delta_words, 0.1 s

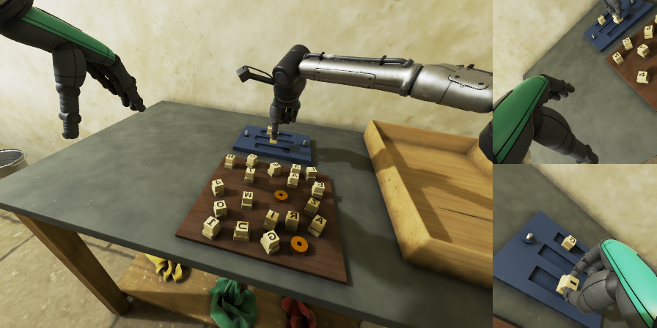R 103 255 520, 0 100 0, 23 0 97, 7, tips 15 30 124, 16 59 125, 7 45 63, -10 43 56, -22 42 51. L -208 129 289, 0 100 0, -32 0 -95, 96, tips 15 12 123, 21 -106 124, 4 -106 125, -13 -107 122, -28 -104 102. Base. Head -10 14. Camera 325, 4 59 81, 100 -7 0

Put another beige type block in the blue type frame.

R down 1 cw 1 tipright 1 close 7t502520493i503482493m500499500r500499500l500500500 L right 0 B500500500
